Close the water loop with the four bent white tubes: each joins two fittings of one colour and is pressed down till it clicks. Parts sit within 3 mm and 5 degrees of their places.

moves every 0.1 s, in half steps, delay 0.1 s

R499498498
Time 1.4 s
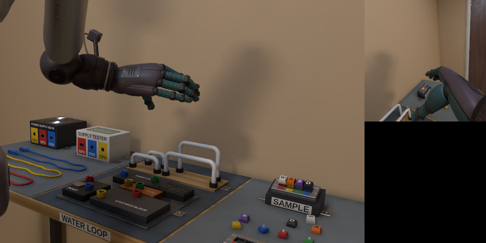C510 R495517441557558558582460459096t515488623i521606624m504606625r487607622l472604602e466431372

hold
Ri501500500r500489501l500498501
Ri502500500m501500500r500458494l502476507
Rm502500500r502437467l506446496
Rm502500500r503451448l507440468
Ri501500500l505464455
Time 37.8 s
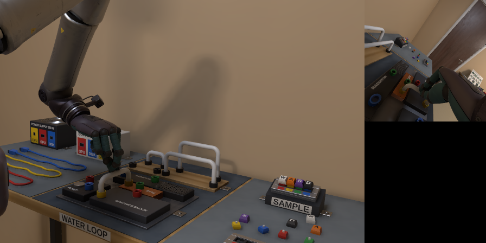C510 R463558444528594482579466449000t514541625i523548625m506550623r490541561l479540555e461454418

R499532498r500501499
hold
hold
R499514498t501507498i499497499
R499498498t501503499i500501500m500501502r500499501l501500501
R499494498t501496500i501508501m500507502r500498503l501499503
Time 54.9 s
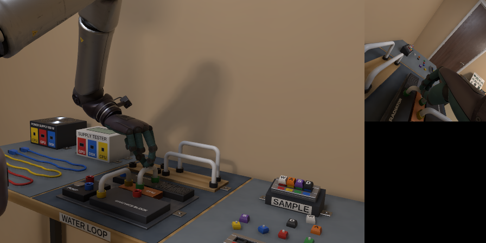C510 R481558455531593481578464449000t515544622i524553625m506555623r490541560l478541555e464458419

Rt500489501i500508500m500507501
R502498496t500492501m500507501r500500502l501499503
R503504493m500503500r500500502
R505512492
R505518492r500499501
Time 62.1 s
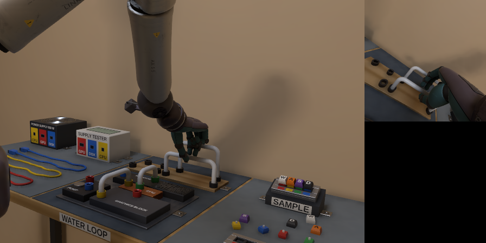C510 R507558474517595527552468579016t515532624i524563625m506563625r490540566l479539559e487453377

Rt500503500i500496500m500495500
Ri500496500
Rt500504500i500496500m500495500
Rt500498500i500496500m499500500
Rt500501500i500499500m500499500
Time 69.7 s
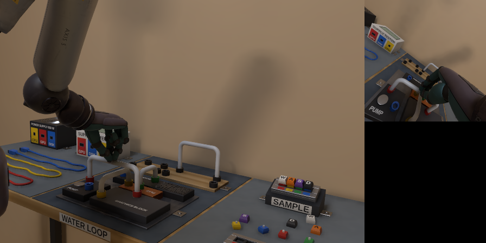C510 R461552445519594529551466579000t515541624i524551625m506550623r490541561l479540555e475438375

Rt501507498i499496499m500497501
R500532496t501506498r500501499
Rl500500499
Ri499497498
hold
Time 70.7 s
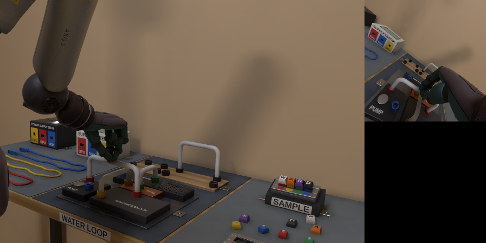C510 R461552444519594528551466579000t515542624i524552626m506551624r490541561l479540555e475439375

R501500502i500510500m500511502r500500502l500500503
R504506502i500506500r500500502
R504514502r500500502
R502516503t500499500r500500502l500499501
R501514502
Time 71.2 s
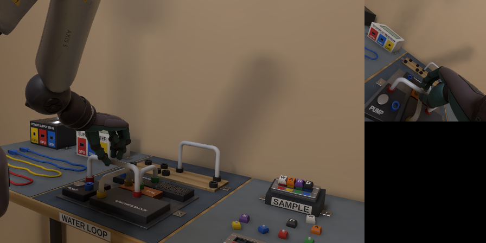C510 R462553445518594528551467579015t515533625i524562625m506562626r490541564l478540558e475439374

Rm500499500r500499501
Rr500499501l501500501
R499500498t500505500i500495500m500494500
hold
Rt500505500i500495500m500494500
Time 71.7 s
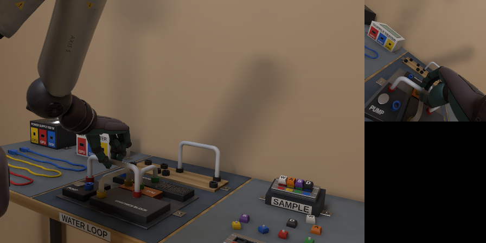C510 R462555445518594528551467579012t515533625i524561625m506560626r490540566l479539560e477441376

Rt500503499i500499500m500498499
Rt500507498i499498499m500497498r500500498l500500498
Rr500500497
Rr500500497l500500497
Rt501506498r500500497
R499498498l500500498
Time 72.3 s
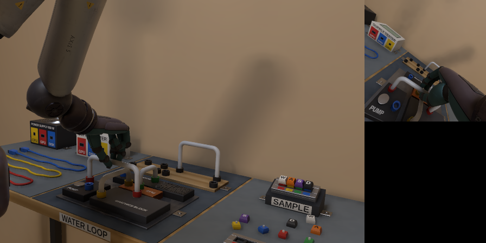C510 R462555445517594528551467579009t515535625i523559625m506558626r490540562l479539557e477441376

R499494498
R499490498r500501498l500501498
R499490498
hold
hold
hold
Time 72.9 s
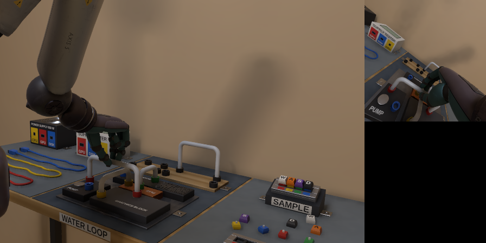C510 R462554445517594528551467579008t515535625i523558625m506558625r490541560l478540554e476440375

hold
Rt500503499m500499500
R500500500t500501500i500501500m500501500
R499502498t500498500i500503500m500503500
R499500498t500496500i500505500m500505500
R500488496t500494499i500506500m500507500r500500502l500500501
R500472496t500495500l500500502
R515456505t500498500
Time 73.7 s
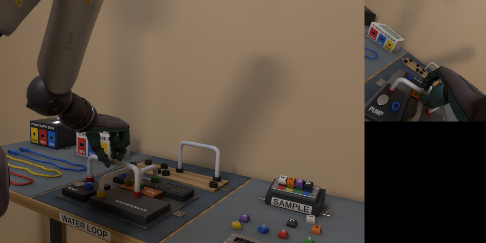C510 R462553446517594528551467579017t515531624i523562625m506562625r490541560l478540555e476440375

R533446520r500500502l500500502
R561440540e447452457
R583442558502500499500r500500502l500500502e462468467
R600454571r499500502e488490484
R611468578e513510502
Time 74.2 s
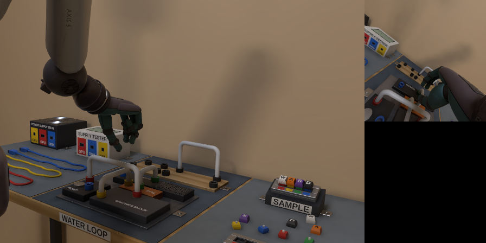C510 R470544451518594528551467579021t515529624i523564625m506565625r490541563l478540558e466430368

R618482581r500500502l500499501e533526516
R621492582e542536528
R620498585r500499501l501499501e546542535
R619502583
R609504577
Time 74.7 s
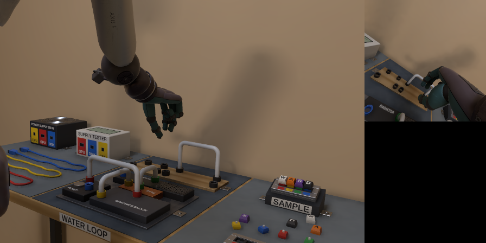C510 R493540467518594528551467579021t515529624i523564625m506565625r490541566l478539559e471434371

R595508567502500496500
R572514550
R548520534
R526516520
R511510507
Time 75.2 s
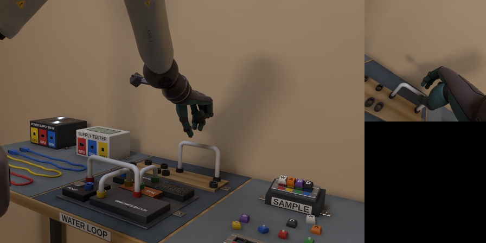C510 R510542480518594529551466579021t515529624i523564625m506565625r490540566l479539560e478443379

hold
hold
hold
R501510502
R503520505
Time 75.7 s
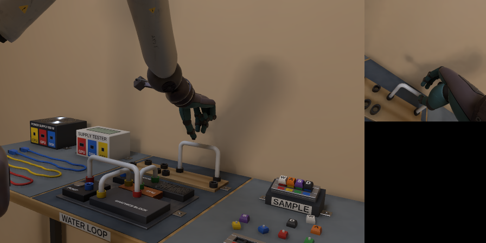C510 R512544482519594529551465579021t515529624i523564625m506565625r490540566l479539560e479444380

R506534510
R507542512t500501500
R507540512t500505499i500499500m500498499r500500499l500500499
R507534508t500502500i501498500m500497500r500501500l501500500
R504522502t500503499i500499500m500498499r500500499l500500499
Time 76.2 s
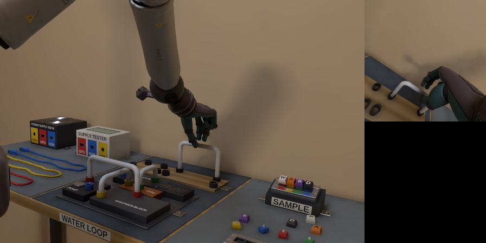C510 R514551484519594529551465579018t515531624i523564625m506564625r490540566l479539559e483450382

R503510501t500500501i500499500m500499500r500500501l500500501
Rt500503500m500499500r500500499l500500499
Ri500497501m500497501r500500501l500500501
Rt500505500i500496500m500496500
Ri500495500m500495500
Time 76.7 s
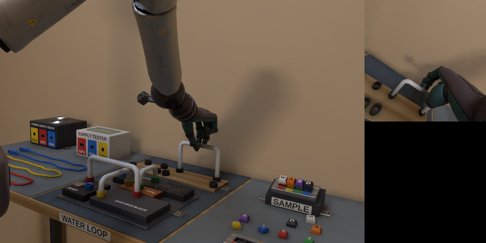C510 R514553485519594529551465579012t515534624i524561626m506561625r490540566l478539559e485452383

Rt500499500i500494500m500497500
Rt500503499i500498499m500499499r500500499l501500499
Rt501508497i499498498m500498498r500500497l501500497
Ri499499499m500499499
Ri500497499m500497499r500500497l501500497
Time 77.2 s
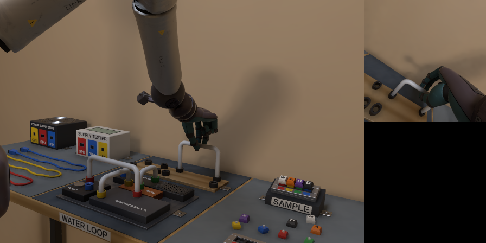C510 R514553485519594529551465579009t515535624i524559625m506559625r490540565l479539558e485452383

Rt500506499i500496499r500500497
Rr500500497l500500498
Rr500500497l500500498
hold
Rr500501498l500501498
R499496498
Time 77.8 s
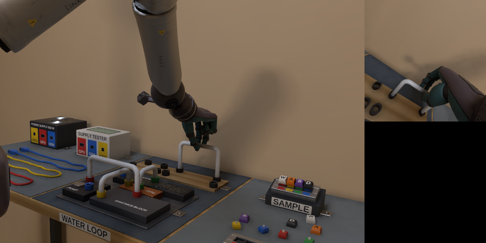C510 R514553485519594529551465579008t515536625i524559625m506559625r490540560l479539554e485452383

R499484498
R498468497r500501499l500501500
R493456497500506500500
R487450494500512500500e458454508
R476442491500524500500
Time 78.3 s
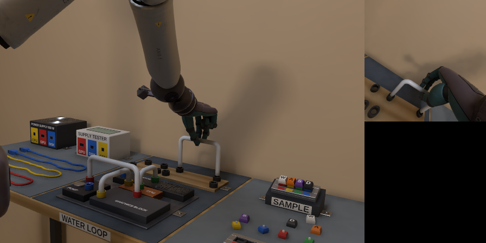C510 R514548484519594529552465578009t515535625i524559625m506559625r490541558l478541553e482449383

R467434484500534500500
R459424482500542500500
R454420478500548500500
R444422473500552500500
R435428469500554500500
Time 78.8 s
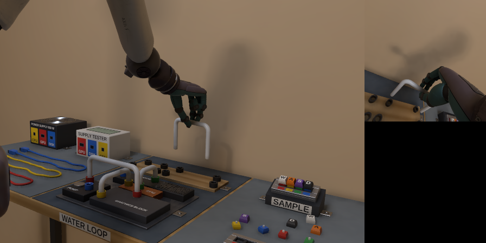C510 R507535482526594524569465563009t515535625i524559625m506559625r490541558l478541553e466435388

R428444466498552501500
R427460464498552501500
R424476462498552501500t501507498r499501500
R418486460498552501500
R411492455497554499500
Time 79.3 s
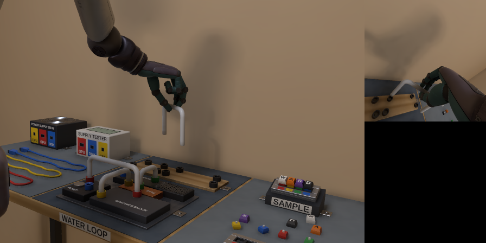C510 R494525475532594514587465534008t515535625i524559625m506559625r490542558l478541553e449427390

R406496456497554499500
R404498455498552501500e480508537
R405502454498552501500
R412504457498552501500
R418508460498554501500
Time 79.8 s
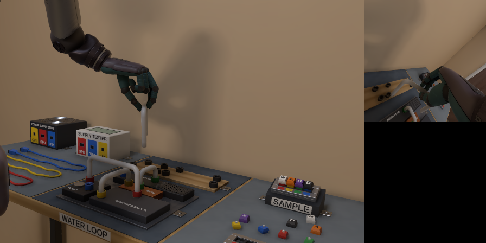C510 R478525467535594503594465505008t515536625i524559625m506559625r490542558l478541553e443427396

R423516464498554501500
R427526467498554501500
R436546470497552499500
R448560475499552498500
R464566482499548498500
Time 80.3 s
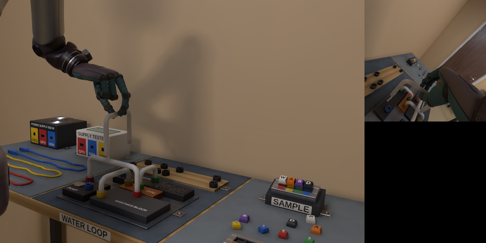C510 R462529460533594490589466471008t515536625i524559625m506559625r490542558l478541553e441432407

R476562486500540500500
R485554490500528500500
R491546493
R495530496
R498516497
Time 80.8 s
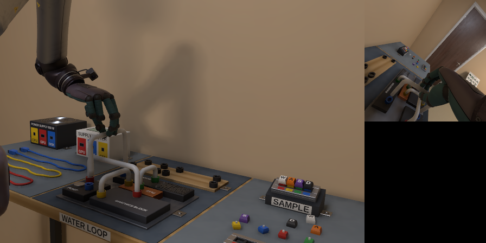C510 R457541457530594481579465450008t515536625i524559625m506559625r490542558l478541553e442442418

hold
hold
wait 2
R501504497500502504500
R500508496502502508500
R500510496502502508500
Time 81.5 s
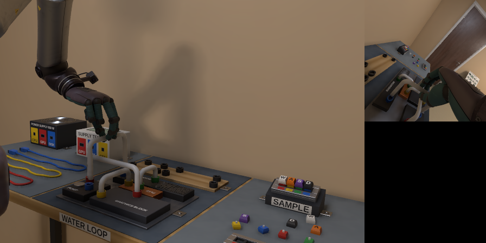C510 R457543457529594481579465449008t515536625i524559625m506559625r490542558l478541553e442443420

R500512496
R499514498
R499516498
R499514498
R501514497t502508497i499497499
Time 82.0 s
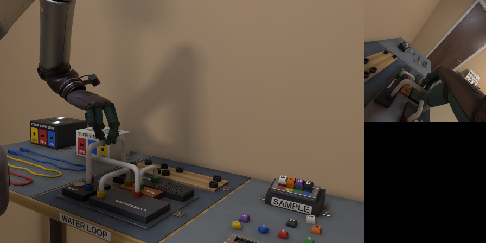C510 R457546457526595482579468448008t515536625i524559625m506559625r490542558l478541553e444444420

R501510497
R501508497
hold
hold
hold
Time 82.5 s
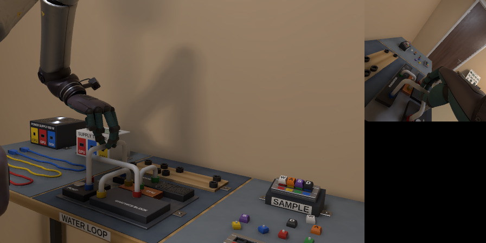C510 R457548457526595482579468448008t516536624i524559625m506559625r490542558l478541553e444445421

hold
Rt501504499i500498499m500498499
Rt500500501i500499500m500499500
Rt500498500i500502500m500502500
Rt500497499i500504500m500504500
Rt500498499i500503500m500503500
Rr500500501l500500501
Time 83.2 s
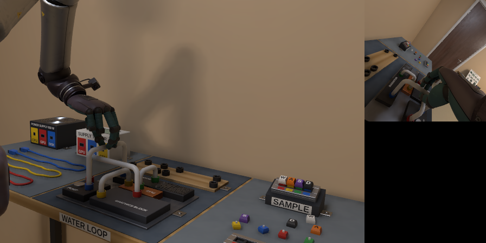C510 R457548457526595482579468448014t516533624i524562625m507562625r490542558l478541553e444445421

R497492499499500498500t500499500r500499504l501498503
R492482502499498494500r500499505
R490478503t499503501i500495500m500495500r500499506l501499505
R494482501499498494500
R497490499t500504500i500494500m500495500
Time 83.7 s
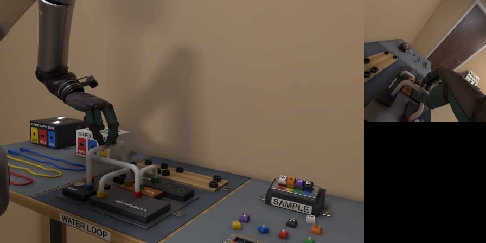C510 R456546457528594481579466449012t515533624i524560626m507560625r490541565l479539558e443445421

Rt500505500i500494500m500495500l500500501
Rt500505500i500494500m500495500
Rt500505500i500495500m500495500
Rt500505500m500496500
Rt500505499i499496499m499497499l500500499
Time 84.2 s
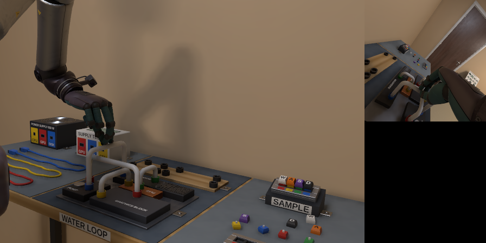C510 R456545458529594481579465449000t515540625i524552626m507552625r490541566l478539560e442445422

R499502498t501508497i498495498m499496498r500500498l501500498
R501504497t500504498i499497499m500497499r500500497l501500497
R501506497t501504498r500500497
R500510496t501507498i499495499m500497499r500500497l500501498
R499516498l500501498
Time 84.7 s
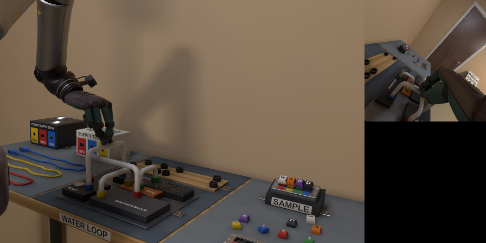C510 R456545458529594481579465449000t515542624i524550626m506550625r490541563l479539557e442445422

R499522498r500501498
R501528497
R499532498r500501499l500500499
R499534498
Rr500500499
